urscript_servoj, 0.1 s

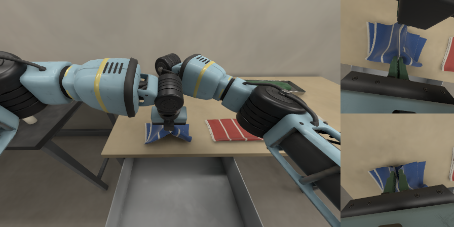R joints 118 0 -83 54 -94 96 53, 604 8 931, -2 1 -100, 1 -100 -1, 10. L joints 132 14 -101 102 85 -80 89, 501 4 934, 28 1 -96, 0 -100 -1, 2. Torso joints 381. Base. Head 0 43. Camera 207 0 1288, 73 0 -68, 0 -100 0
servoj([2.0648, -0.0004, -1.4410, 0.9398, -1.6376, 1.6751, 0.9285]) # right
rq_move(231) # right
servoj([2.3078, 0.2424, -1.7633, 1.7776, 1.4800, -1.3890, 1.5453]) # left
rq_move(249) # left
set_torso([0.381])
set_base([0.000, 0.000, 0.0000])
set_head([-0.0006, 0.7522])

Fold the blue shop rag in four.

servoj([2.1127, -0.0277, -1.4166, 0.8742, -1.6020, 1.7335, 0.8928]) # right
rq_move(243) # right
servoj([2.3582, 0.2443, -1.7337, 1.7502, 1.5650, -1.4189, 1.5017]) # left
rq_move(255) # left
set_torso([0.379])
set_head([-0.0006, 0.7547])
